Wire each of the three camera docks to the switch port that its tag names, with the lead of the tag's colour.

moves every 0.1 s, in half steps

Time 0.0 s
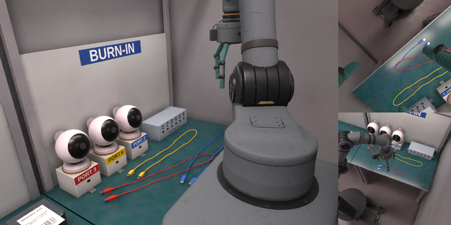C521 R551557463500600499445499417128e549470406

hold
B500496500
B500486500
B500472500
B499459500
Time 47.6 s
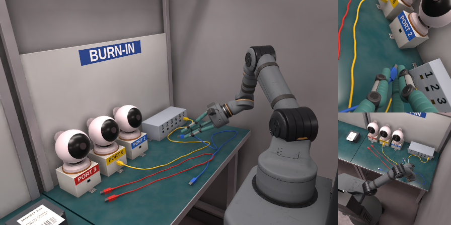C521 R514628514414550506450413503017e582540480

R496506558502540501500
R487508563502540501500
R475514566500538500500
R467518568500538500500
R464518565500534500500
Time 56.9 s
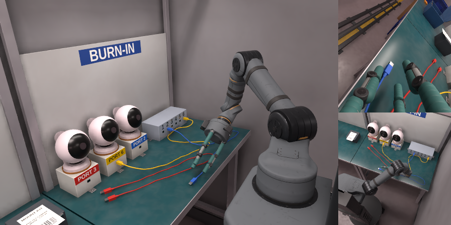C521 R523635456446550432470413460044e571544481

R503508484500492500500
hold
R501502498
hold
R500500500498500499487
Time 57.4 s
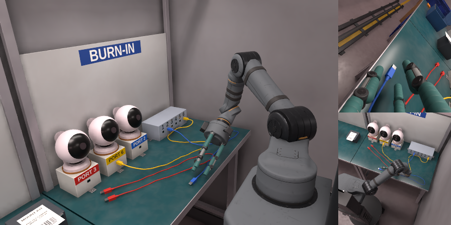C521 R524636454448550431471413459044e570545481

R495504496
R486510491
R480518486501498498500
R480524486
R486524489
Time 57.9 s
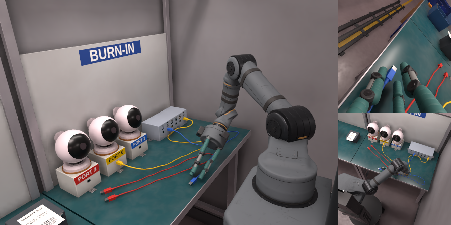C521 R520640451449550430470414460031e566547482

R493518492500500500490
R499512497
R502508501500500500477
R501504503
R500502500
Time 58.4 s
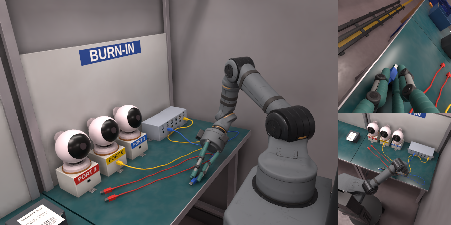C521 R520643451449550430470413460018e565550483

R498502499
hold
hold
hold
R498496499
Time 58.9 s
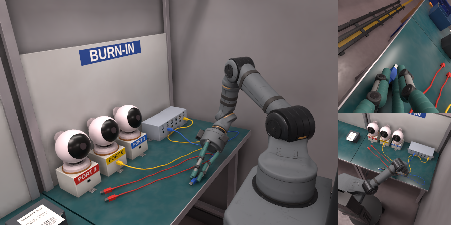C521 R520643451449550430470413460017e565550483

R498488499
R501478498
R501468498
R500468500
R500474500
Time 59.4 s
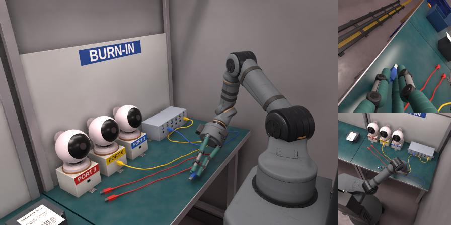C521 R520636451449551430470414459017e565545481

R500486500
R500494500
hold
hold
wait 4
R492494507500504500500
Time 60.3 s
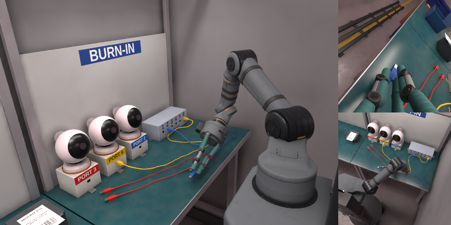C521 R520635451449550430470414460017e566543480

R483486516500510500500
R472480526500518500500
R463478535500524500500
R459480540500530500500
R458482542500536500500e516486481
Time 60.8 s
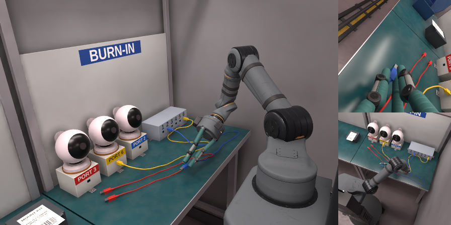C521 R512630458438551440463414465017e566539478

R461490539499538502500e515484483
R466494533501540503500e511486486
R466500533500540500500
R469500532500538500500
R470498530500538500500
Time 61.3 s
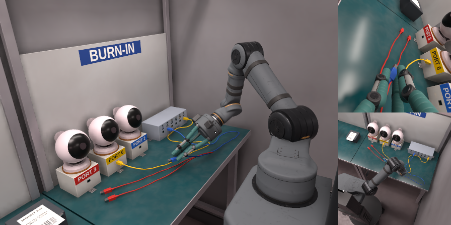C521 R502629467421550465453414481017e568536474

R469498532500538500500
R469500532500538500500
R469500532502538501500
R469500532502538501500
R471500533500538500500e470494474
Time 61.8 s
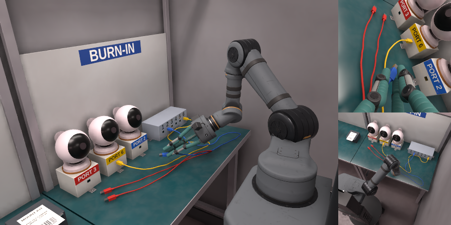C521 R494629476414551495449414497017e563533470

R471500533500538500500e471496464
R471498533500540500500e464498460
R470500534502540501500e461502457
R464506538502540501500e451508459
R460512541500540500500e442516463
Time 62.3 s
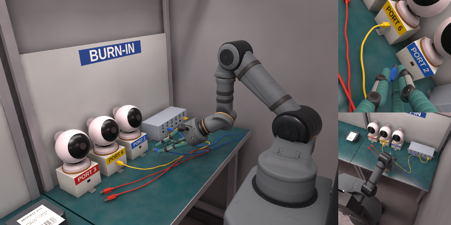C521 R486629485418551525451414515017e553533460

R457516544500538500500
R459518540500534500500
R463518535500530500500
R474512525500522500500
R484508515502514501500
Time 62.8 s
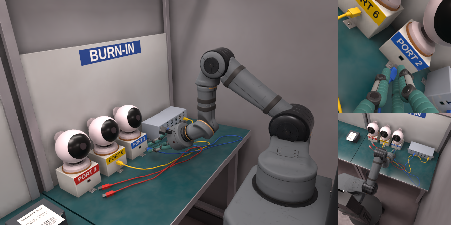C521 R477634494428552547457414528017e539538454

R490502506
R495500502500502500500
hold
hold
R500500500
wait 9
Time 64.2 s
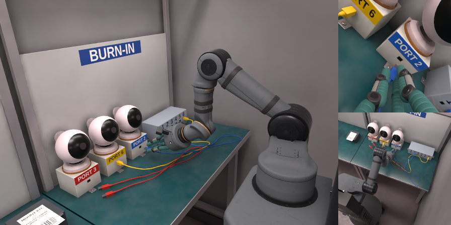C521 R475634495430551549458414529017e537538453

R494500504
R487500509
R480500513499502502500
R478500514
R480500515
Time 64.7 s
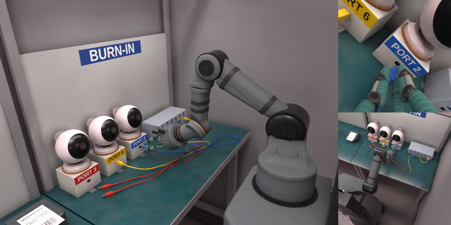C521 R471634497429551549459414530017e535539454

R483500512
R487500509
R491500505
hold
R496500505
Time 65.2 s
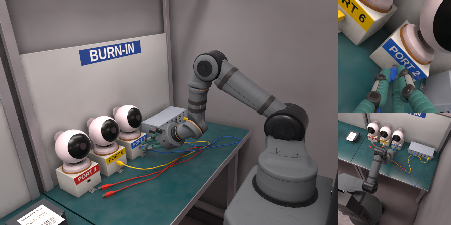C521 R469635499430551549459414530017e534539455

R496500503
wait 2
R496500503
R490500506
R483500512
R478500514
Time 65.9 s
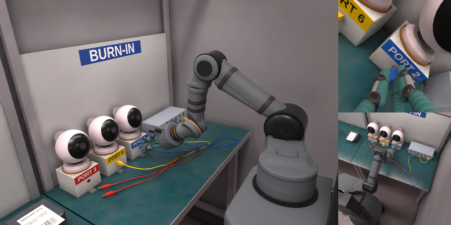C521 R468635499430551549458414530017e533540455

R474500516
R476500517
R476498517
hold
R477498516
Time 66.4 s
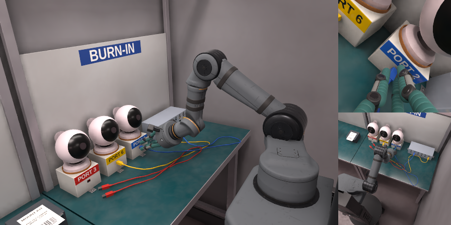C521 R467635500431553548457415531017e533539455

R484498510
R493500505
R499500502
R504500497
hold
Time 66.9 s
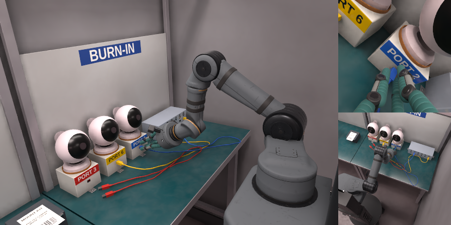C521 R467635500430551549459414530017e533540455

R504498497
hold
hold
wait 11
R504498497500500500510
R504498497500500500508
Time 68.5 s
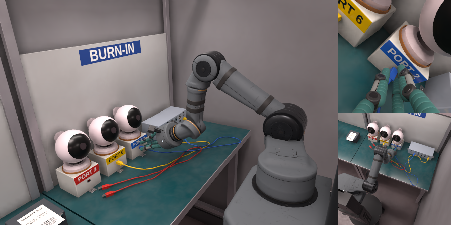C521 R468635500430551550459414530021e533540455

hold
hold
R500500500500500500510
R504498497
R510492494
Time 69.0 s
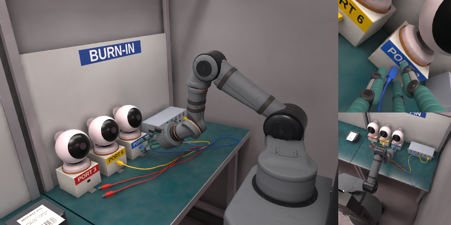C521 R468634499430551550459414530034e534539455

R514486485500498500500
R518482473500496500510
R510480456500492500500
R500482440500486500500
R487486431500476500500
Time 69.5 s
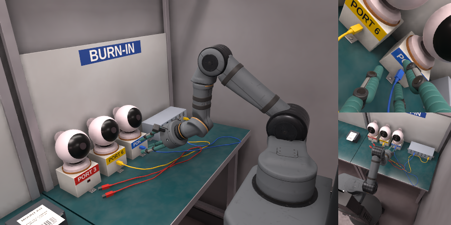C521 R471629488426551544456414526045e537534450

R476494426500470500500
R470498430500464500500
R470500434500462500500
R472500442500462500500
R475500446500462500500
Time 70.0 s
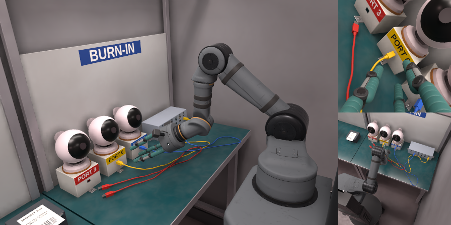C521 R463629471416551518450414510045e537533450

R476502448500462500500
R476502448499462502500
R477500447499462502500
R479500448500464500500
R478504445500464500500
